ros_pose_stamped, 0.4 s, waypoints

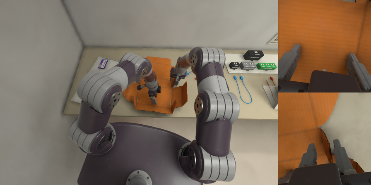R 573 -119 65, 18 1 -98, 6 -100 0, 36. L 433 -11 18, 0 -26 -97, -100 0 0, 93. Base. Camera 6 14 827, 47 10 -88, 22 -98 0
right_pose: {position: {x: 0.5727, y: -0.1186, z: 0.0647}, orientation: {x: -0.996, y: -0.032, z: -0.088, w: 0.003}}
right_gripper: {position: 0.0360}
left_pose: {position: {x: 0.4335, y: -0.0109, z: 0.0179}, orientation: {x: 0.702, y: -0.701, z: 0.091, w: 0.091}}
left_gripper: {position: 0.0931}
base: {forward: 0.0000, left: 0.0000, turn_left: 0.000}

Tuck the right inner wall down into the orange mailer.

right_pose: {position: {x: 0.5725, y: -0.1161, z: 0.0649}, orientation: {x: -0.995, y: -0.032, z: -0.093, w: 0.004}}
right_gripper: {position: 0.0330}
left_pose: {position: {x: 0.4316, y: -0.0112, z: 0.0113}, orientation: {x: 0.702, y: -0.700, z: 0.090, w: 0.094}}
left_gripper: {position: 0.0940}
